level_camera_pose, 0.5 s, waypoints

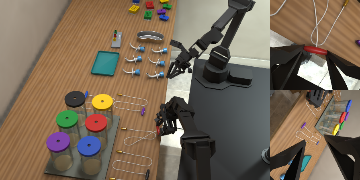R 173 1023 1122, -68 67 -30, -38 -67 -63, 44. L 130 1198 943, -31 95 1, -14 -6 99, 49. Camera 1241, 1 71 71, 100 -1 0
R543756531432567470462433437044 L532799486469595501486494599049

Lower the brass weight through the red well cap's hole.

R543756530432567470463433436044 L525772487484594528451467581039
